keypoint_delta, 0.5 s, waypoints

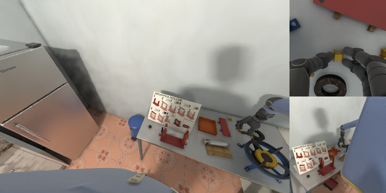R 866 833 410, 1 100 0, 4 0 100, 18, tips 0 -19 175, 15 21 178, -15 21 178. Camera 876, -1 70 71, 100 1 0

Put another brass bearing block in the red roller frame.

R282444447579476607561464573t500529485i500474489m500474489
